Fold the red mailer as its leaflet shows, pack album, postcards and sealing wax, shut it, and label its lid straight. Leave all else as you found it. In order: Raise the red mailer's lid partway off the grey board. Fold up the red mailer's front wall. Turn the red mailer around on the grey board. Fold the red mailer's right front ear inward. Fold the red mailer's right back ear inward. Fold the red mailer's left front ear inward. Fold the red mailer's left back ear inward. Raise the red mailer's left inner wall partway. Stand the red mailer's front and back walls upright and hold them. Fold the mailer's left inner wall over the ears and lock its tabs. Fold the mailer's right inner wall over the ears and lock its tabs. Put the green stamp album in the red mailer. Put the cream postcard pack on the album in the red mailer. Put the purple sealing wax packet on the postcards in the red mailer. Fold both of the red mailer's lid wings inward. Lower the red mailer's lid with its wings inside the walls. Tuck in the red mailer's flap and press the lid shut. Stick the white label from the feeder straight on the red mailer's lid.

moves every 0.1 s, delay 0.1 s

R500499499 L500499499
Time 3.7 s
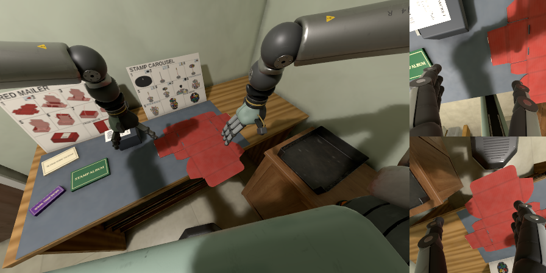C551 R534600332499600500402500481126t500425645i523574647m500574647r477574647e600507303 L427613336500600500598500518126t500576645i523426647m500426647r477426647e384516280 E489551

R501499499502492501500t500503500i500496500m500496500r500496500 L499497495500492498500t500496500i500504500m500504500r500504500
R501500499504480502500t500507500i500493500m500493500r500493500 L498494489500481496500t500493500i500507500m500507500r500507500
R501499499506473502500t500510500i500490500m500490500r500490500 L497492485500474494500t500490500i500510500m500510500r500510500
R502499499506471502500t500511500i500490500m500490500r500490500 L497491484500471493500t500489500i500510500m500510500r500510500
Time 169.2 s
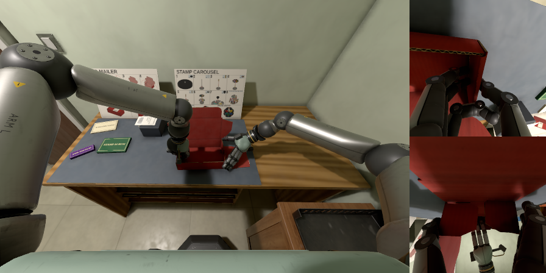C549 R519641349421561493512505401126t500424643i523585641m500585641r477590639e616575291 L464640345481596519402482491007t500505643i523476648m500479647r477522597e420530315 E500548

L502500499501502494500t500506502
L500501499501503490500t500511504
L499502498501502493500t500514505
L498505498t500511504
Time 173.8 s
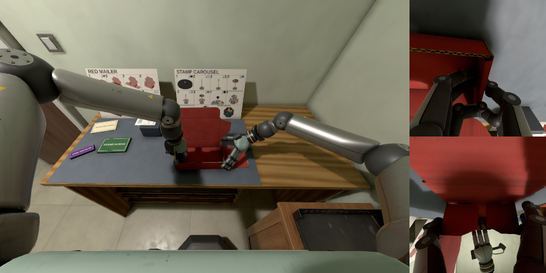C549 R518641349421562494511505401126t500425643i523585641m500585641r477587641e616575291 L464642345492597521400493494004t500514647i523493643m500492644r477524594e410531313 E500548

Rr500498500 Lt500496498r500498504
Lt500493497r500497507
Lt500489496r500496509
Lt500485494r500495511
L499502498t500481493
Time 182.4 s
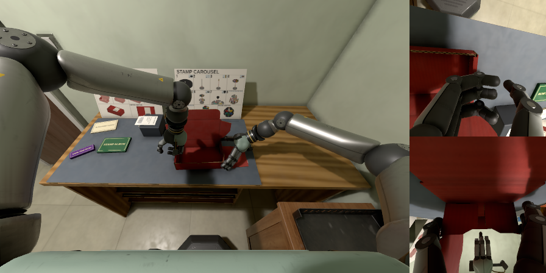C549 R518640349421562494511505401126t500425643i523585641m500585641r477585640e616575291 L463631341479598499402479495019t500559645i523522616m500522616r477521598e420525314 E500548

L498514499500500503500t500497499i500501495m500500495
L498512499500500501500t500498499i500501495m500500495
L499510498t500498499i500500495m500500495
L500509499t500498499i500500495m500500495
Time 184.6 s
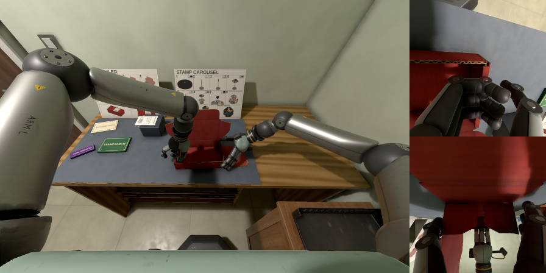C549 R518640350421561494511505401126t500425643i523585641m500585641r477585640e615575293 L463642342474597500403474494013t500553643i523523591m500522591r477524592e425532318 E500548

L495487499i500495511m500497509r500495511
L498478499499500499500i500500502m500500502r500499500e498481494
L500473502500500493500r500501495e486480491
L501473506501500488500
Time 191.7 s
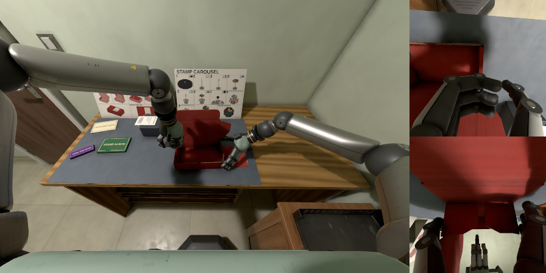C549 R518640349421562494511505401126t500425643i523585641m500585641r477585640e616575291 L466624344502600502400502509026t500558645i523514620m500514620r477514620e406522308 E500548

L511499488507532495500e492498495
L511499488507531495500i500490503e492496494
L511500488506532495500
L511501488506532496500t500497499
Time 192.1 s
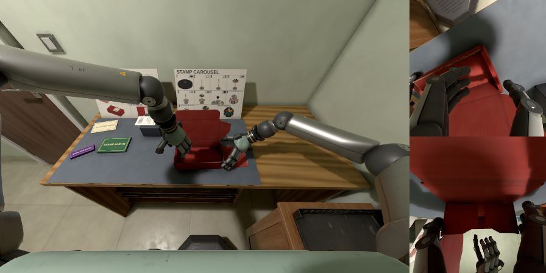C549 R518640349421562494511505401126t500425643i523585641m500585641r477585640e616575291 L471625339513599509417506555063t500559645i523478647m500478646r477478646e401520305 E500548

L511500488507531496500t500494499
L511500488506531495500t500491499
L511500489506532495500t500489500e493502497
L511501489506532495500t500488500e495501498
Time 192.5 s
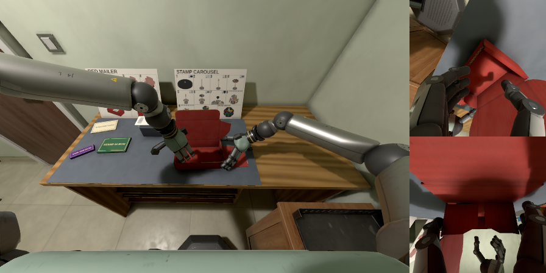C549 R518640349421562494511505401126t500425643i523585641m500585641r477585640e616575291 L476625335524597509453503588057t500553645i523477647m500478646r477477646e397521303 E500548

L511502489506530495500t500487500
L509507491505524496500t500487500
L505513494503516498500t500488500
L502520497501508499500t500488500
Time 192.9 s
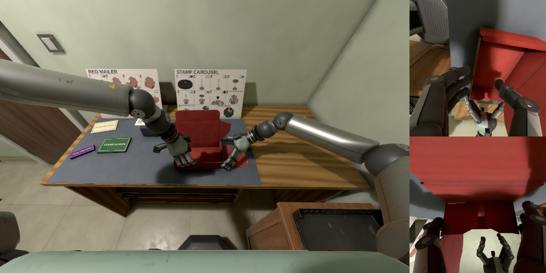C549 R518641350421562494511505401126t500425643i523585641m500585641r477585640e616575291 L481628331533594505491497600044t500539645i523477647m500477646r477477646e395523303 E500548

L501526498t500488500
L500528499t500498500i500501500m500501500r500501500
L499525499t500490498i500506499m500506499r500506499e506516508
L499516499t500498500i500499500m500499500r500499500e505508505
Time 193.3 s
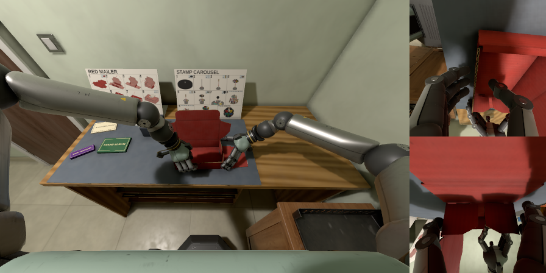C549 R518641349421562494511505401126t500425643i523585641m500585641r477585640e616575291 L482639330534594504496497600034t500530645i523478647m500478646r477478646e396530306 E500548

Lt500498500i500499500m500499500r500499500
Lt500498501m500497501r500497501
hold
Rt500491496i500497500m500497500r500498501 Lt500499500i500501500m500501500r500501500
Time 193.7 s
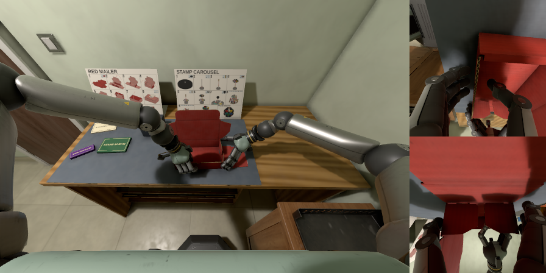C549 R518641349421562494511505401126t500425643i523585641m500585641r477585640e616575291 L482641330534594504496497600031t500526645i523478646m500478647r477478646e397531307 E500548

Rt500487494i500501498m500501498r500501499 Lt500497500i500504500m500505500r500505500
Rt500487493i500503496m500503496r500503497 Lt500495500m500506500
Li500504500m500505500r500505500
Ri500503498m500503498 Lt500495500i500504500m500506500r500505500
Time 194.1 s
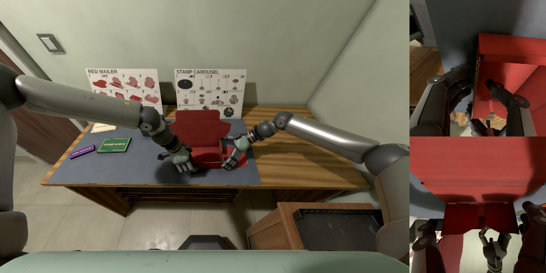C549 R518641349421562494511505401126t500414638i523586639m500586639r477586639e616575291 L481641330534594504496497600023t500523645i523481646m500482647r477481647e397531307 E500548

Lt500495500i500504500m500506500r500505500
Lt500495500i500504500m500506500r500505500
Lt500495500i500504500m500506500r500505500
Lt500495500i500504500m500506499r500505500
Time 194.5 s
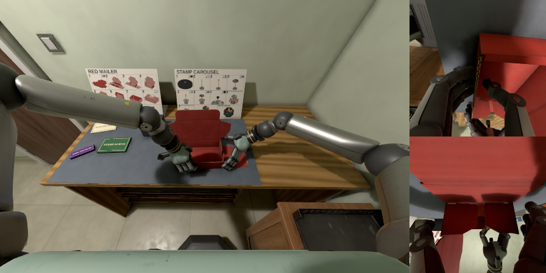C549 R518641349421562494511505401126t500411636i523588638m500588638r477588638e616575291 L481641330534594504496497600012t500517645i523485646m500488647r477487647e397531307 E500548

Lt500495500i500505500m500506499r500505500
Lt500495500i500505500m500506500r500505500
Lt500495500i500505500r500505500
Lt500495500i500505500m500501500r500504500
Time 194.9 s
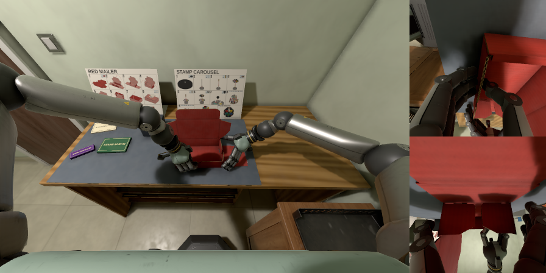C549 R518641349421562494511505401126t500411636i523588638m500588638r477588638e616575291 L481641330534594504496497600001t500512645i523490647m500493647r477492647e397531307 E500548

Lt500500499i500505500m500500499r500501500
Lt500494497i500502499m500505498r500503498
Lt500488494i500504498m500509497r500507497
Lt500482491i500506496m500511495r500509495
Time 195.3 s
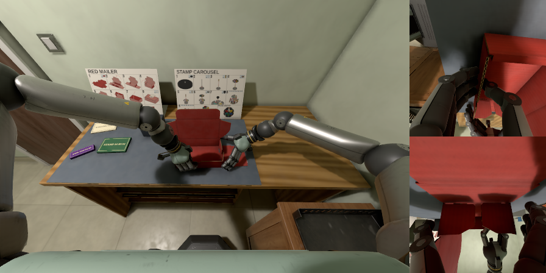C549 R518641349421562494511505401126t500411636i523588638m500588638r477588638e616575291 L481641330534594504496497600000t500511645i523494646m500494647r477494647e397531307 E500548

Lt500483492m500510496r500509496
hold
hold
R511495499t500502502i500496503m500496503r500498502
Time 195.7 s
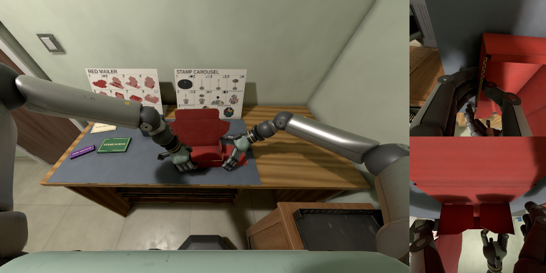C549 R518641349421562494511505401126t500411636i523588638m500588638r477588638e616575291 L481641330534594504496497600000t500510644i523494646m500495647r477494646e397531307 E500548

R523490500t500506504i500492505m500492505r500494504
R529484500t500509506i500490506m500490506r500491506
R529479500t500511507i500489507m500489507r500489507
R530472501t500511506i500489505m500489505r500489506
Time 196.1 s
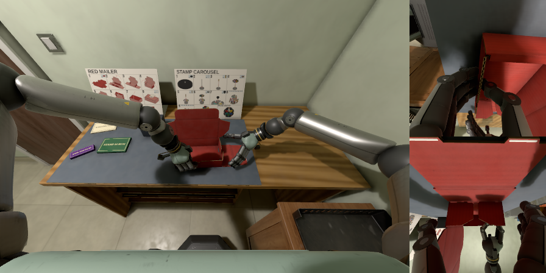C549 R528636350421562494511505401126t500416640i523580643m500580643r477582642e620572288 L481641330534594504496497600000t500510644i523494646m500495647r477494646e397531307 E500548

R529468500498501500500t500511504i500489503m500489503r500489504
R523476497490510498500t500510502i500488501m500488501r500489502
R516487495481520496500i500489500m500489500r500489501
R512494494475525494500i500490500m500490500r500490500
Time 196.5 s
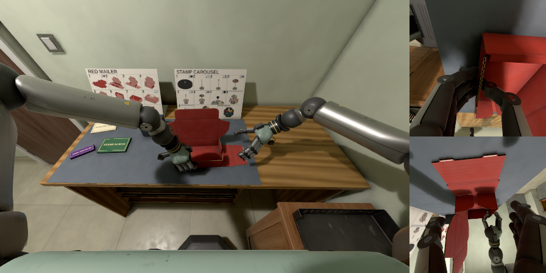C549 R539625350422563496500495400119t500429645i523566647m500566647r477568647e625566283 L481641330534594504496497600000t500510644i523494646m500495647r477494646e397531307 E500548

R510497494472527494500t500503500i500490500m500490500r500490500
R509499493471528494500t500506500i500489500m500489500r500490500
R509501493472529494500t500509500i500489500m500489500r500490500
R508501493472528494500t500511500i500489500m500489500r500490500
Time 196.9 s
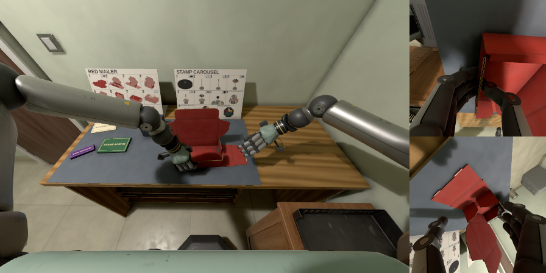C549 R544624347427568500460457419102t500434646i523553647m500553647r477555647e628566279 L481641330534594504496497600000t500510644i523494646m500495647r477494646e397531307 E500548

R509501493472528494500t500511500i500489500m500489500r500490500 Lm500511495
R508502493472529494500t500510500i500489500m500489500r500489500
R507503493472528494500t500510500i500488500m500488500r500489500
R506506495477522495500t500510500i500495500m500495500r500489500e496500505
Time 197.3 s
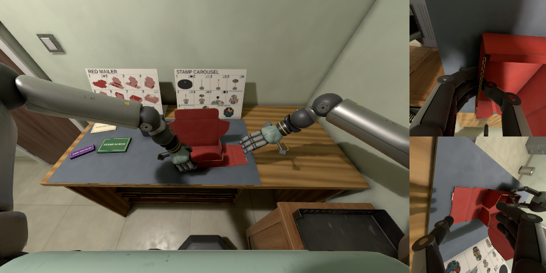C549 R549626345433574499430436468078t500445646i523540647m500540647r477543647e629567277 L481641331534594504496497600000t500510644i523494646m500495647r477495646e397531307 E500548

R504511496484516497500t500511500i500495500m500495500r500495500e497502505
R501518497492509498500t500511500i500497500m500497500r500495500e497506504
R499524497497503499500t500511500e496509504
R498525498t500510500e496509503
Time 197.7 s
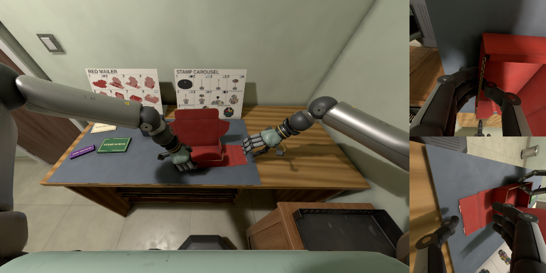C549 R550632343436577497423436497060t500456646i523534647m500534647r477535647e629568278 L481641330534594504496497600000t500510644i523494646m500495647r477495646e397532307 E500548

R497524499t500502499i500497499m500497499r500497499
R498514499t500511498i500493499m500493499r500492499
R499504499t500502500i500499500m500499500r500499500
Rt500502500i500502500m500502500
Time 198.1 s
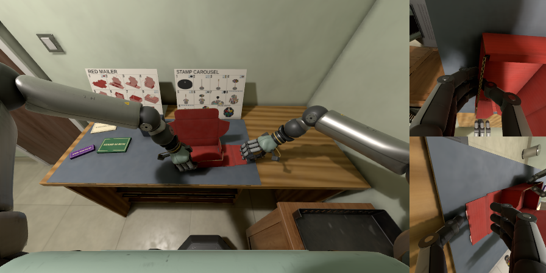C549 R550641343436576497424436497047t500465645i523530646m500530646r477530646e627571278 L481641330534594504496497600000t500510644i523494646m500495647r477495646e397531307 E500548

hold
Ri500502500m500502500r500502500 L499498499
L499493502495500499500
L499487505490500499500
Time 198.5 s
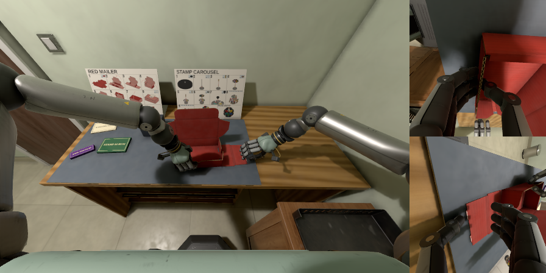C549 R550641343436576497424436497049t500466645i523533646m500533646r477532647e627571278 L481641330534594503496498600000t500510644i523494646m500495647r477495646e397531307 E500548

L499485506488500499500
L499485506487500499500
L499485507487500499500
R498499499 L499486507488500499500
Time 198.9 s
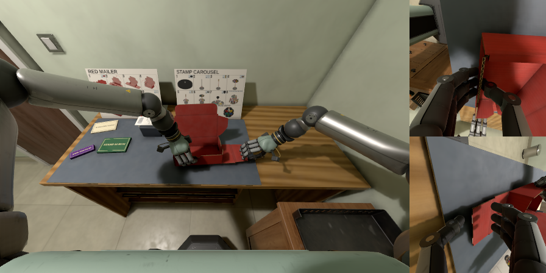C549 R550641343436577497424436497049t500466645i523533646m500533646r477533647e627571278 L481635333535592485496517598000t500510644i523494646m500495647r477495646e398530307 E500548

R491499500 L499491504493500499500
R483499502500499500500
R478499503500498500500 L499499499500500500500
R479499502 L499500498501500500500
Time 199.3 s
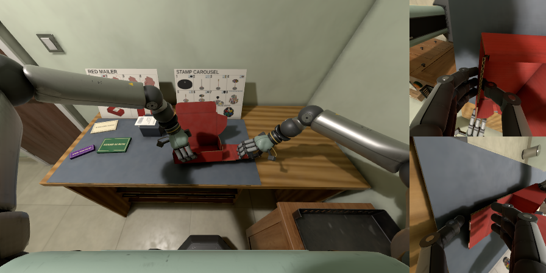C549 R545641344436576496424435496049t500466645i523533646m500533646r477533647e626572280 L481632335536590477496526596000t500510644i523494646m500495647r477495646e401530308 E500548

R487499501500499500500 L499505495505500500500
L500510492510500501500
L500511491512500501500
L501511492511500500500
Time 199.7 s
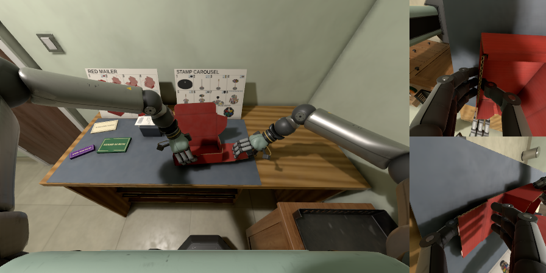C549 R541641345436576495424435495050t500465645i523533646m500533646r477533647e623573283 L481635333535593486496517599000t500510644i523494646m500495647r477495646e399530308 E500548

L500511493510500501500
L499511494509500501500
L500511495508500501500
L500509495507500501500
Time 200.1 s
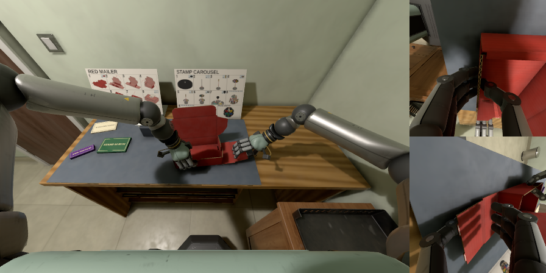C549 R541641345436576495424435495050t500465645i523533646m500533646r477533647e623573284 L481640331535594500496502600000t500510644i523494646m500495647r477495646e397532307 E500548

L499505497505500500500
hold
Li500505498m500512494r500507497
hold
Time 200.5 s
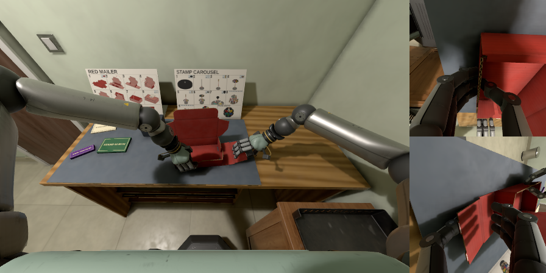C549 R541641345436576495424435495050t500465645i523533646m500533646r477533647e623573284 L482642331534594505496496600000t500510644i523494646m500495647r477495646e396533307 E500548

hold
hold
R498486499
R497473500
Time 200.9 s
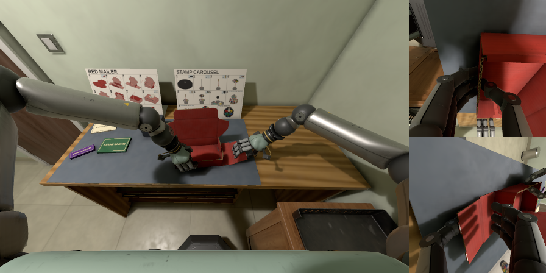C549 R541640345436576495424435495050t500465645i523533646m500533646r477533647e623573284 L482642331534594505496496600000t500510644i523494646m500495647r477495646e396533307 E500548

R493468501501500499500
R488470501501500498500t500500499
R482472502500500497500
R479475502500500496500t500501499e488488518
